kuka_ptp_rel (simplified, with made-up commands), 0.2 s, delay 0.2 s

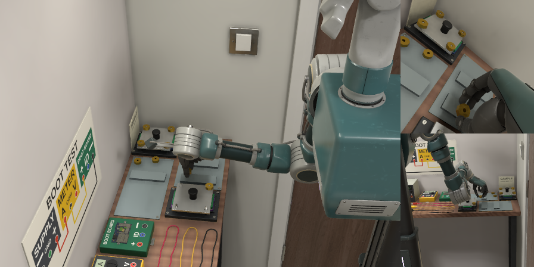R joints -3 19 4 104 -20 -101 85, 393 -390 54, 0 -2 -100, -4 -100 2, 17, tips 15 30 124, 24 61 125, 6 62 125, -10 42 56, -22 42 51. Torso joints 856. Base. Camera 290 770 1108, 4 -78 -62, -100 -5 0

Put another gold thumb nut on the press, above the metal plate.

PTP_REL {A1 0.65, A2 -0.76, A3 -1.00, A4 -0.81, A5 -0.81, A6 0.10, A7 0.36}
GRIP(2.2)
